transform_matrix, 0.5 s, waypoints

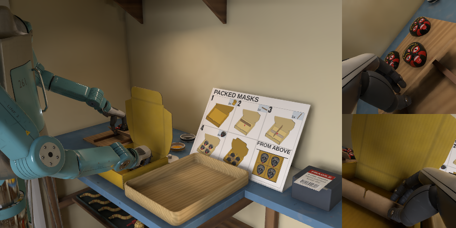R 424 161 41, -2 56 -83, 78 53 34, 12, tips 15 34 124, 24 61 125, 6 60 125. L 343 570 40, -4 14 -99, -82 -57 -5, 16, tips 15 -31 125, 21 -62 126, 4 -63 125. Base. Camera 396 -957 571, 13 95 -29, 99 -14 -3
right matrix: -0.629 0.777 -0.018 0.424 0.639 0.530 0.557 0.161 0.442 0.339 -0.830 0.041; gripper: 0.012; thumb: 0.015 0.034 0.124; index: 0.024 0.061 0.125; middle: 0.006 0.060 0.125
left matrix: 0.575 -0.817 -0.036 0.343 -0.807 -0.574 0.143 0.570 -0.137 -0.053 -0.989 0.040; gripper: 0.016; thumb: 0.015 -0.031 0.125; index: 0.021 -0.062 0.126; middle: 0.004 -0.063 0.125
base: 0.000 0.000 0.000

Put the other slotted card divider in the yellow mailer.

right matrix: -0.629 0.777 -0.018 0.423 0.639 0.530 0.557 0.161 0.442 0.339 -0.830 0.041; index: 0.024 0.060 0.125; middle: 0.006 0.061 0.125
left matrix: 0.567 -0.820 -0.083 0.342 -0.811 -0.573 0.116 0.569 -0.142 0.002 -0.990 0.048; gripper: 0.000; thumb: 0.015 -0.041 0.125; index: 0.021 -0.050 0.126; middle: 0.004 -0.053 0.125
